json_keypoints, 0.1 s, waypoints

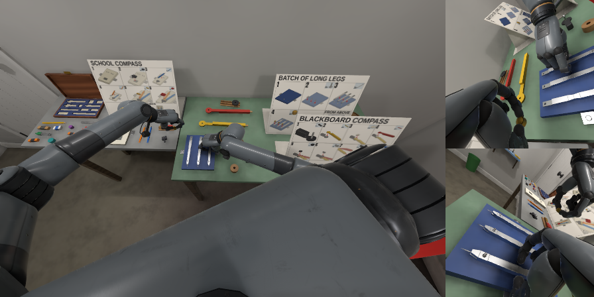R 468 -108 13, 7 3 -100, 65 75 7, 10, tips 17 27 108, 25 63 109, 6 45 66, -13 42 58. L 612 12 95, 13 -5 -99, -8 99 -6, 2, tips 16 -33 107, 25 -58 109, 6 -45 63, -14 -43 56. Base. Head -24 61. Camera 110 -26 696, 44 -19 -88, -40 -92 0
{"right": {"points": [459.6, -112.3, 132.2, 458.4, -119.8, 11.5, 478.1, -97.1, 13.6], "thumb": [17.0, 27.1, 107.6], "index": [25.4, 62.9, 108.9], "middle": [5.6, 44.6, 65.7], "ring": [-13.4, 42.0, 58.5]}, "left": {"points": [595.8, 17.7, 214.2, 610.7, 23.0, 94.7, 612.5, 0.7, 96.1], "thumb": [16.3, -32.6, 107.1], "index": [24.9, -57.8, 108.9], "middle": [5.6, -45.2, 63.5], "ring": [-13.6, -42.7, 56.0]}, "base": [0.0, 0.0, 0.000], "head": [-0.413, 1.073]}

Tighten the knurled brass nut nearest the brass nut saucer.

{"right": {"points": [459.3, -112.3, 132.1, 457.2, -120.6, 11.3, 478.7, -96.3, 13.6], "thumb": [17.0, 26.9, 107.5], "index": [25.9, 65.8, 109.5], "middle": [5.6, 43.6, 72.7], "ring": [-13.4, 40.0, 64.5]}, "left": {"points": [595.5, 17.2, 214.5, 610.7, 21.7, 95.1, 612.5, 1.9, 96.3], "thumb": [17.7, -38.5, 104.4], "index": [24.4, -52.3, 105.8], "middle": [5.6, -45.3, 63.5], "ring": [-13.5, -42.7, 56.0]}, "base": [0.0, 0.1, 0.000], "head": [-0.401, 1.070]}
